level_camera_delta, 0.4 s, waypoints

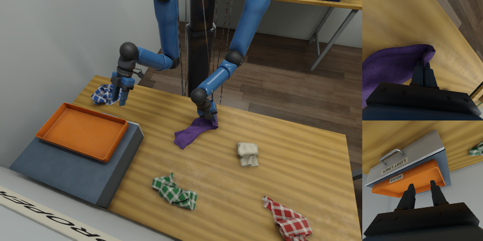R -313 629 517, -37 79 -49, 80 0 -60, 40. L 145 851 551, 40 92 2, 91 -40 4, 7. Base. Camera 885, -3 84 54, 100 4 0

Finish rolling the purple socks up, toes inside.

R500500500 L496503500500501497497 B500500500
